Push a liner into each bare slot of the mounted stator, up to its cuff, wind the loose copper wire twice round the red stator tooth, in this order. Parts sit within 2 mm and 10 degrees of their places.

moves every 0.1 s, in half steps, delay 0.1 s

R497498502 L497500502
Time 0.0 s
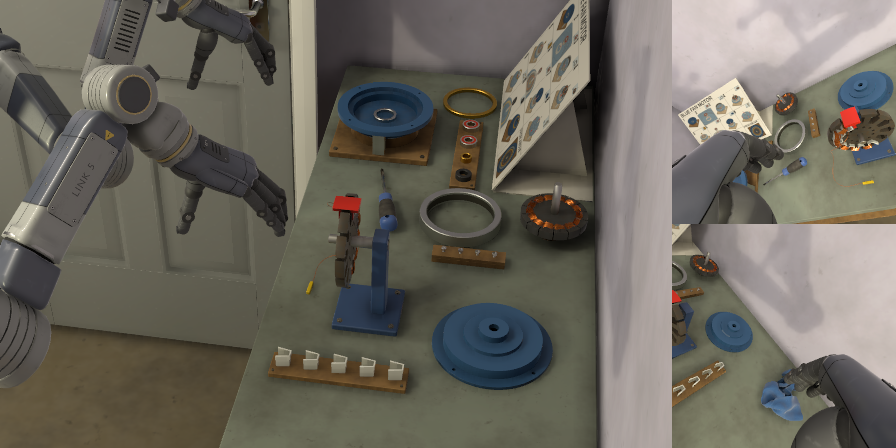C538 R466714530500600500599500516096t515488623i521606624m504606625r487607622l472604602e408701466 L458719627500600500401500484096t515512623i521394624m504394625r488393622l472396602e409730590

hold
L499506503
L499518503502502503500
L499532503501504506500
L501544502502506508500
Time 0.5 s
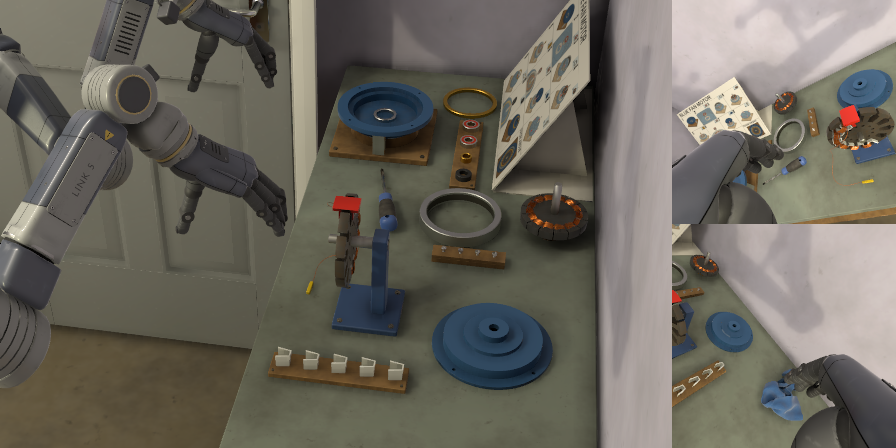C538 R465714530500600500599500516096t515488623i521606624m504606625r487607622l472604602e408701466 L458721627499600501401499485096t515512623i521394624m504394625r488393622l472396602e409731590

L500554504503508510500
L497566506502508512500e486546517
L494578510503508514500e482554521
L492590514503508517500e475558521
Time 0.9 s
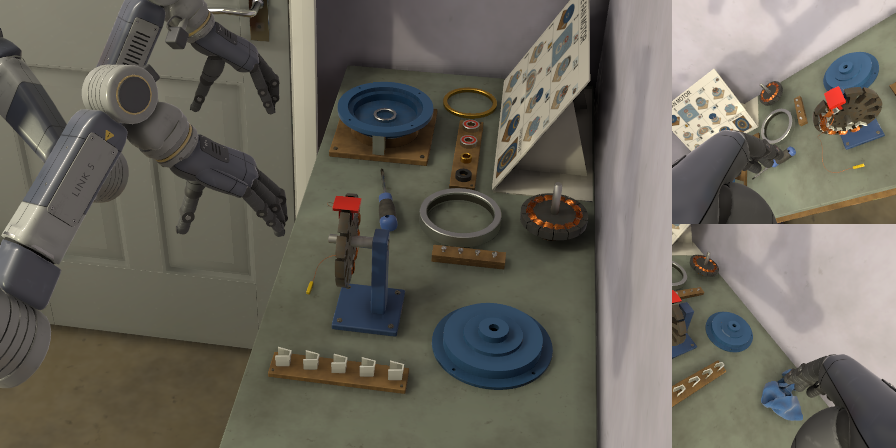C538 R465714530500600500599500516096t515488623i521606624m504606625r487607622l472604602e408701466 L458733628491600503401491490096t515512623i521394624m504394625r488393622l472396602e406739592

L485598518503508517500e470560524
L478606522504510519500e463564528
L469612527502510520500e457566533
L460614534500508521500e452564536
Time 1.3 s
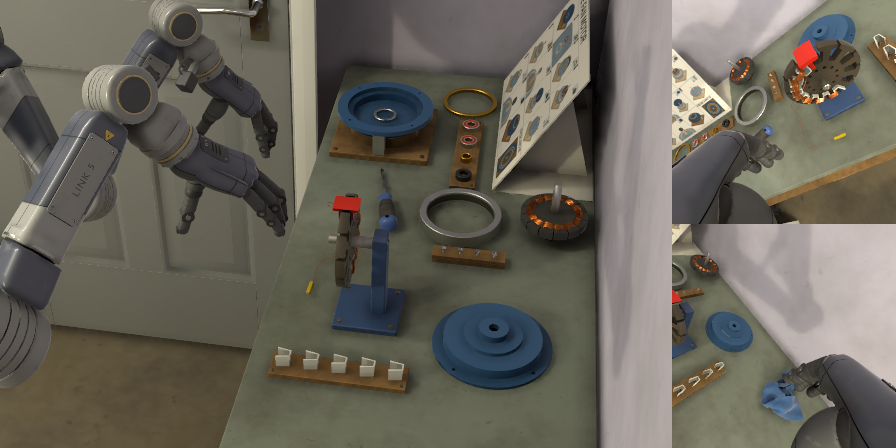C538 R466714530500600500599500516096t515488623i521606624m504606625r487607622l472604602e408701466 L455755631478597507403478497096t515512623i521394624m504394625r488393622l472396602e399753598

L449616540501506522500e446562539
L441616547501504522500e442560544
L433612552501504522500e437556547
L423604559500502521500e433550549
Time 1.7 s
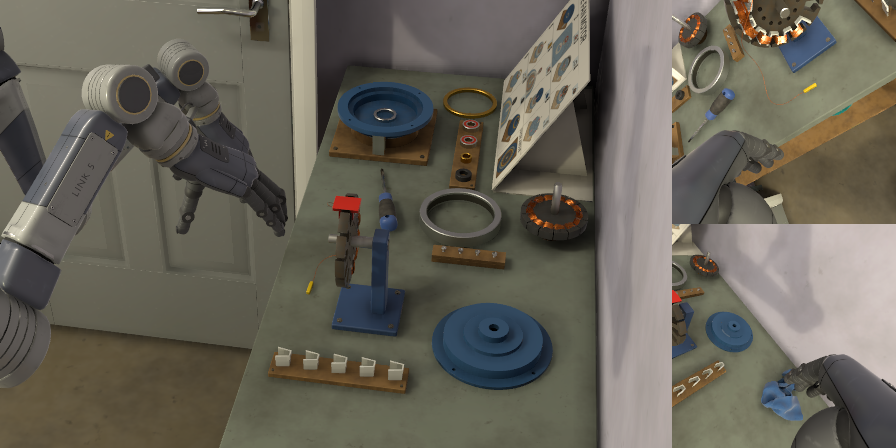C538 R465714530500600500599500516096t515488623i521606624m504606625r487607622l472604602e408701466 L444780640462592509408461501096t515512623i521394624m504394625r488393622l472396602e387767606

L414598564500500521500e428544552
L409590567500500521500
L406580569501498518500
L403568573503496517500
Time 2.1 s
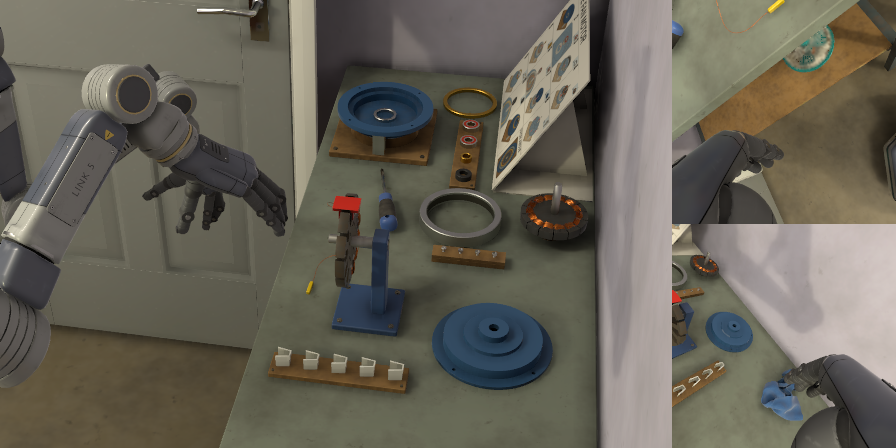C538 R465713530500600500599500516096t515488623i521606624m504606625r487607622l472604602e408701466 L426802653447584509415447502096t515512623i521394624m504394625r488393622l472396602e371776617

L402556574502496515500
L402546571502496515500
L406536569503494514500
L410526564504494511500
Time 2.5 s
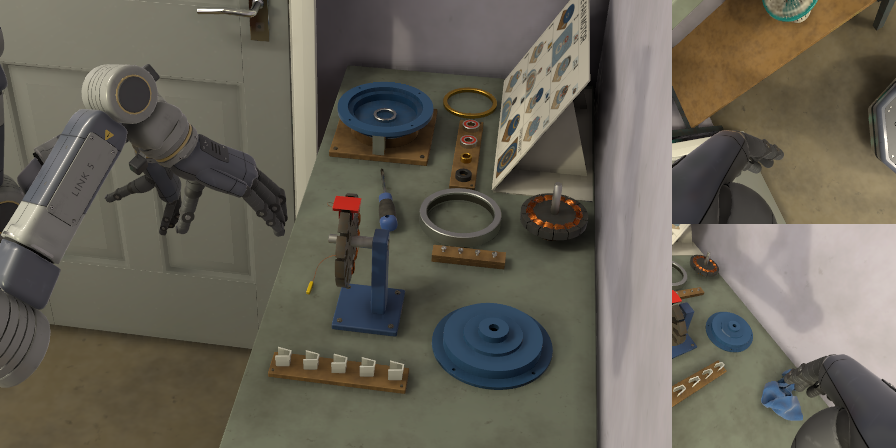C538 R465714530500600500599500516096t515488623i521606624m504606625r487607622l472604602e408701466 L404815669437577508423437499096t515512623i521394624m504394625r488393622l472396602e354780629

L415516561503496510500e441496538
L424510557505496509500e448492534
L433506549504496507500e455492530
L440502541503496505500e461490524
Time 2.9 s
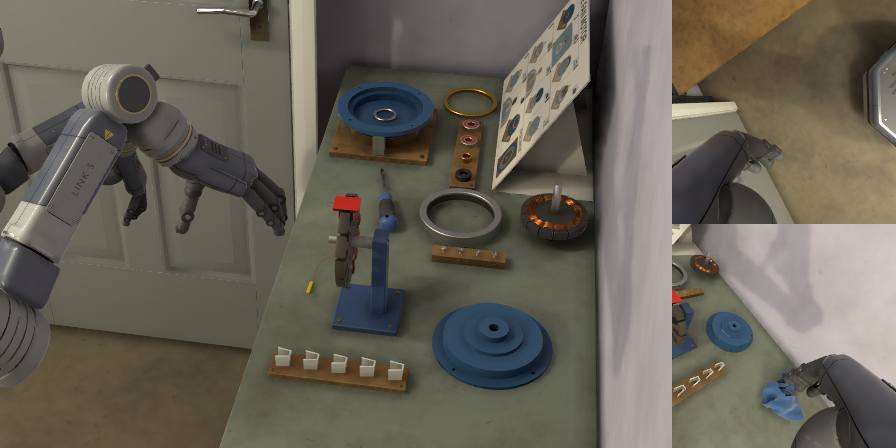C538 R465713530500600500599500516096t515488623i521606624m504606625r487607622l472604602e408701466 L385819682430571508428431494096t515512623i521394624m504394625r488393622l472396602e341779637

L451498535503496505500e468492520
L461496529e477492515
L474498519502498503500e484494512
L484498512
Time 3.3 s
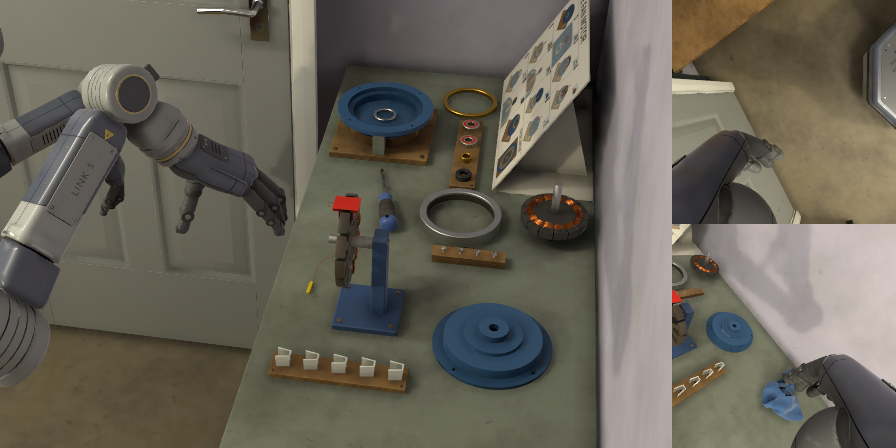C538 R465714530500600500599500516096t515488623i521606624m504606625r487607622l472604602e408701466 L374819690428569507431428491096t515512623i521394624m504394625r488393622l472396602e334778642

hold
hold
hold
hold
R496504500498496501500
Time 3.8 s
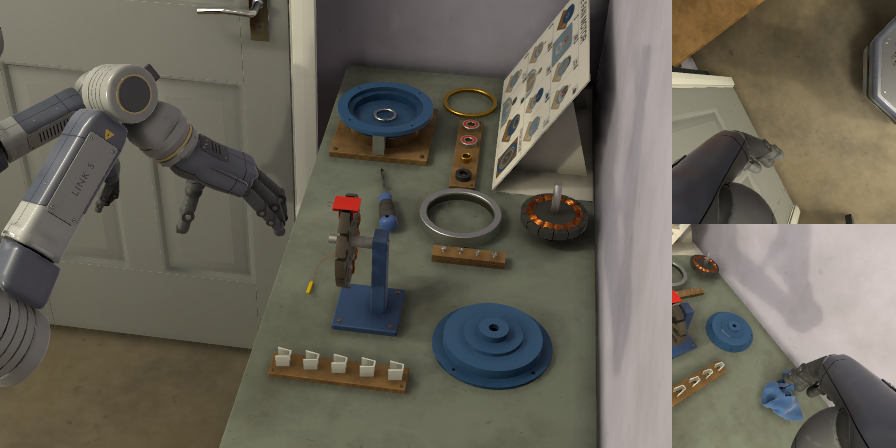C538 R465714530500600500599500516096t515488623i521606624m504606625r487607622l472604602e408701466 L372819691427568507432427490096t515512623i521394624m504394625r488393622l472396602e332777642

R495514498497490502500
R491524496493482504500
R488534495492476507500
R486544496491468508500
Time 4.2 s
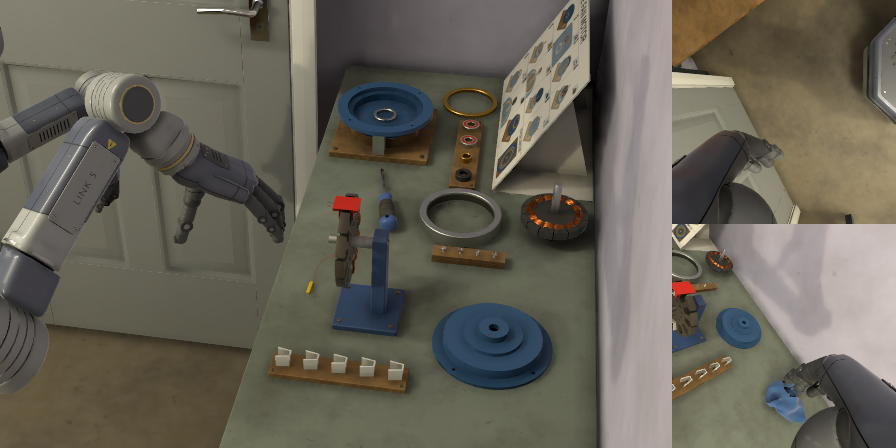C538 R464718530497600496597503526096t515488623i521606624m504606625r487607622l472604602e407704465 L372819691427568507432427490096t515512623i521394624m504394625r488393622l472396602e332777642

R482554496491458508500
R477560499491452508500e484542495
R475562500491448508500e481542495
R472564504493444504500e481548499
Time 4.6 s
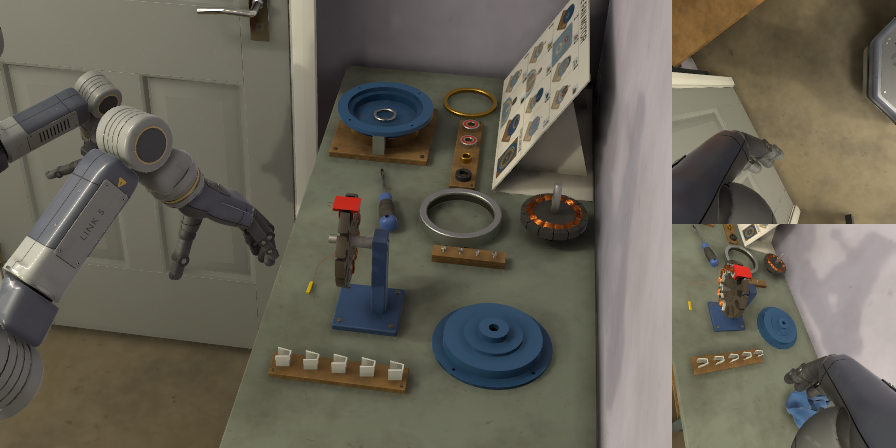C538 R460730529494599487583512555096t515488623i521606624m504606625r487607622l472604602e405712464 L372819691427568507432427490096t515512623i521394624m504394625r488393622l472396602e333777642

R471566509497440502500e476556498
R469564515499436498500e476556502
R470558519502436495500e479556507
R472554523507440492500e474554508
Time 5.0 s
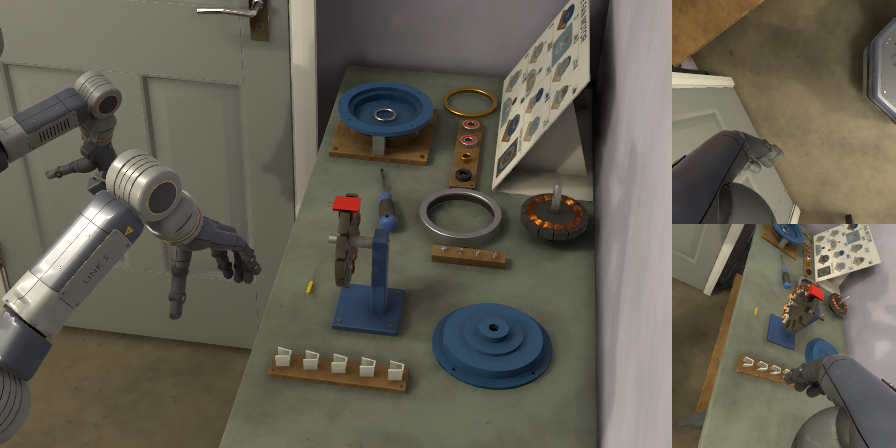C538 R455745531501599484550514586096t515488623i521606624m504606625r487607622l472604602e400724464 L372818691427568507432427490096t515512623i521394624m504394625r488393622l472396602e333777642

R473548525509444488500e474552510
R475540528511448487500e476546511
R475534530511452487500e482540513
R479528528510458485500e484536512
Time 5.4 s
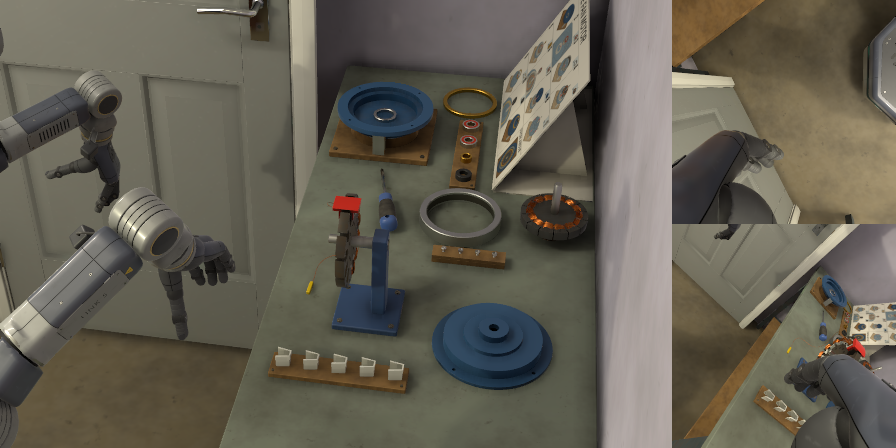C538 R450755537514599494511504599096t515488623i521606624m504606625r487607622l472604602e394735466 L372818691427568507432428490096t515512623i521394624m504394625r488393622l472396602e333777642

R482520526510466485500e485530511
R485514522509474488500
R488510516507482492500
R493504508503490496500
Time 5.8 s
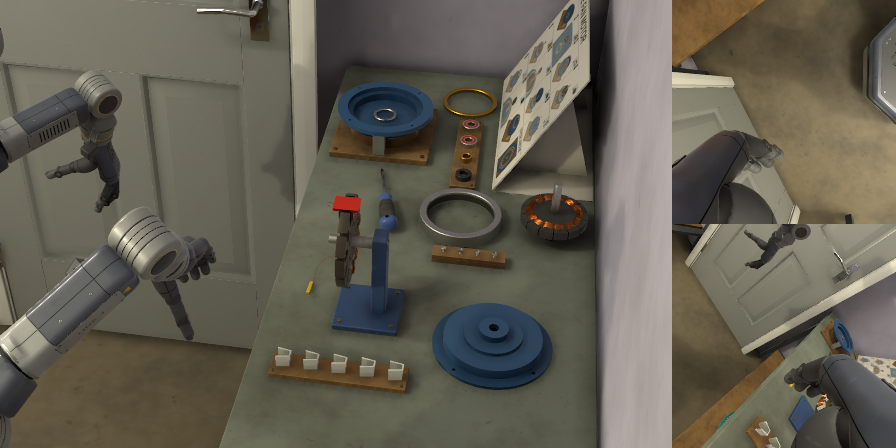C538 R447759543524597505487498599096t515488623i521606624m504606625r487607622l472604602e391742468 L372819691427568507432427490096t515512623i521394624m504394625r488393622l472396602e333777642

R497500502502496499500
hold
hold
hold
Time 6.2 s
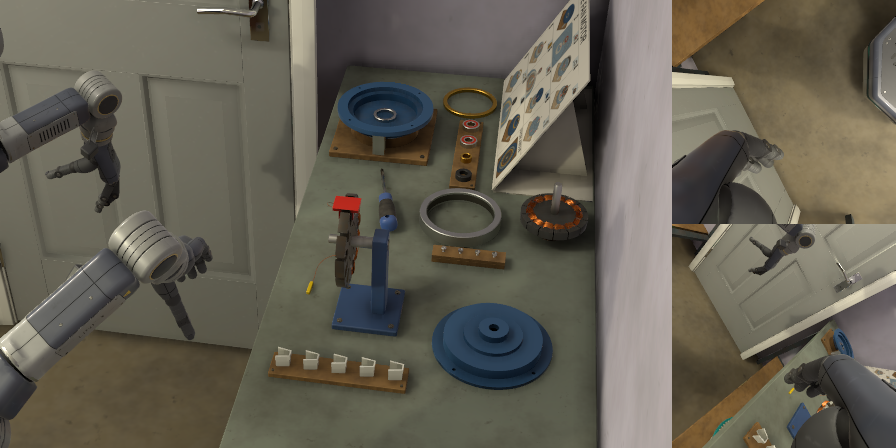C538 R446759544525597507484496599096t515488623i521606624m504606625r487607622l472604602e390744469 L372819691427568507432427490096t515512623i521394624m504394625r488393622l472396602e333777642

hold
hold
R496498500
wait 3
B501502499
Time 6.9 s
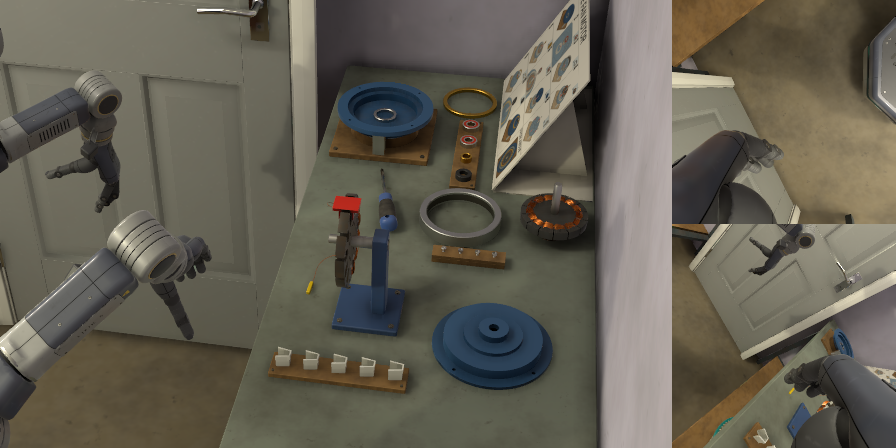C538 R446759544525597507484496599096t515488623i521606624m504606625r487607622l472604602e390744469 L372819691427568507432427490096t515512623i521394624m504394625r488393622l472396602e333777642

B506508493
B513518485
B520527478
B527535472
